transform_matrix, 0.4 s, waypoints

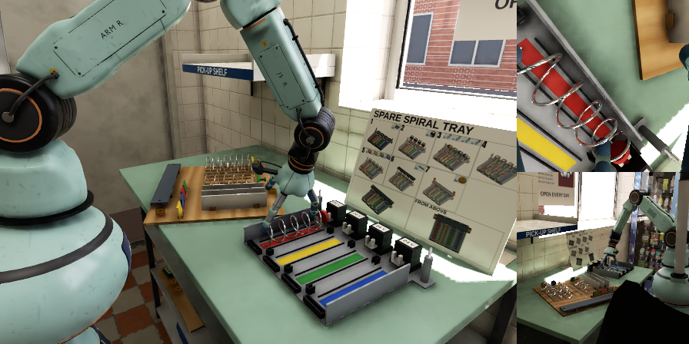R 469 -72 74, 2 42 -91, 91 36 19, 142, tips 0 -85 145, 71 41 147, -65 38 146. Base. Camera 8 -653 451, 52 78 -35, 83 -56 0
matrix: -0.405 0.914 0.023 0.469 0.832 0.358 0.423 -0.072 0.378 0.191 -0.906 0.074; gripper: 0.142; thumb: 0.000 -0.085 0.145; index: 0.071 0.041 0.147; middle: -0.065 0.038 0.146
base: 0.000 0.000 0.000

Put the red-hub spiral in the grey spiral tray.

matrix: -0.405 0.914 0.023 0.465 0.832 0.358 0.423 -0.072 0.378 0.191 -0.906 0.074; thumb: 0.000 -0.084 0.145; index: 0.070 0.041 0.147; middle: -0.065 0.037 0.146
